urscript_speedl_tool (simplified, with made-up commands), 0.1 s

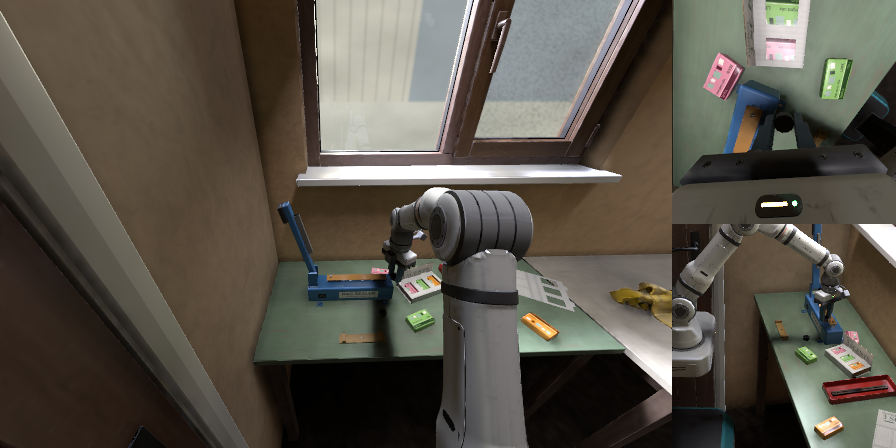R 205 555 578, 1 100 -1, 49 -2 -87, 26. Camera 688, 0 51 86, 100 0 0

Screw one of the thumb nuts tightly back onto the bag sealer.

speedl(in_tool([0.027, -0.128, -0.003, -0.06, -0.01, -1.76]), a=5)
rq_move(201)
